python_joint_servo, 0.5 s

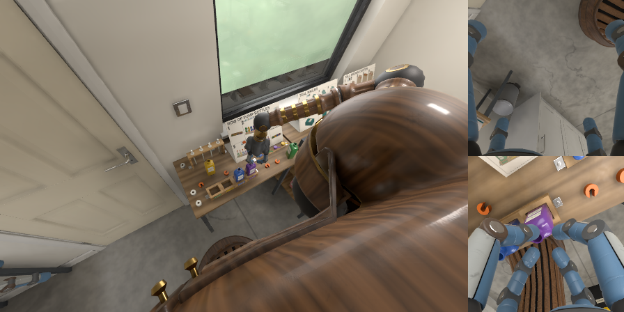R joints 83 93 -124 129 68 -61 -141, 437 -428 984, 2 0 -100, -98 -21 -2, 33, tips 0 -26 178, 26 0 179, 0 26 178, -27 -1 178. L joints -75 -66 103 137 82 -115 117, 366 515 1194, 0 0 -100, 0 -100 0, 195, tips 0 110 179, 110 0 179, 0 -110 179, -110 0 179. Torso joints 499. Base. Head -35 55. Camera 93 -40 1732, 47 -33 -82, -57 -82 0
right.servo_j([1.441, 1.615, -2.169, 2.246, 1.186, -1.071, -2.458])
right.gripper.move(0.033)
right.move_thumb(0.000, -0.026, 0.178)
right.move_index(0.026, 0.000, 0.179)
right.move_middle(0.000, 0.026, 0.178)
right.move_ring(-0.027, -0.001, 0.178)
left.servo_j([-1.305, -1.159, 1.790, 2.391, 1.431, -2.012, 2.048])
left.gripper.move(0.195)
left.move_thumb(0.000, 0.110, 0.179)
left.move_index(0.110, 0.000, 0.179)
left.move_middle(0.000, -0.110, 0.179)
left.move_ring(-0.110, 0.000, 0.179)
torso.move(0.499)
base.move(0.000, 0.000, 0.000)
head.move(-0.607, 0.963)

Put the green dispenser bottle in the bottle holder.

right.servo_j([1.641, 1.676, -2.111, 2.120, 1.358, -1.047, -2.419])
right.gripper.move(0.055)
right.move_thumb(0.000, -0.037, 0.179)
right.move_index(0.037, 0.000, 0.178)
right.move_middle(0.000, 0.037, 0.179)
right.move_ring(-0.037, 0.000, 0.178)
left.servo_j([-1.306, -1.159, 1.790, 2.389, 1.430, -2.012, 2.048])
base.move(0.000, 0.000, 0.001)
